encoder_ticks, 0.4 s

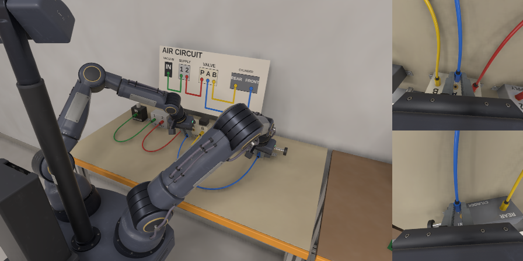R joints 37 30 25 89 -31 35 2, 575 -379 53, 46 6 -89, 5 99 10, 14. L joints -12 51 29 85 -68 53 74, 574 -35 52, 44 -5 -90, -5 100 -8, 14. Torso joints 503. Base. Camera -334 -563 728, 75 40 -53, 47 -89 -1
2467,2384,2328,3066,1700,2445,2072,14,1907,2632,2375,3012,1276,2649,2890,14,503,0,0,2048

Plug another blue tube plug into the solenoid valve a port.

2465,2407,2346,3039,1706,2462,2034,0,1923,2643,2383,2992,1281,2637,2837,0,503,0,0,2048
